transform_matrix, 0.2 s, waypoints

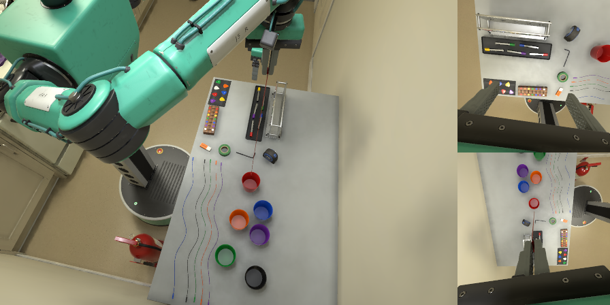R 620 -45 739, 3 -3 -100, -98 -22 -2, 4. L 556 273 428, 0 0 -100, 0 -100 0, 110. Camera 656 -499 1182, -13 44 -89, 96 28 0
right matrix: 0.219 -0.975 0.028 0.620 -0.975 -0.220 -0.029 -0.045 0.035 -0.021 -0.999 0.739; gripper: 0.004
left matrix: 1.000 -0.001 0.005 0.556 -0.001 -1.000 -0.003 0.273 0.005 0.003 -1.000 0.428; gripper: 0.110

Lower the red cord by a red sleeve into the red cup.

right matrix: 0.220 -0.975 0.028 0.620 -0.975 -0.220 -0.029 -0.045 0.035 -0.021 -0.999 0.739; gripper: 0.000
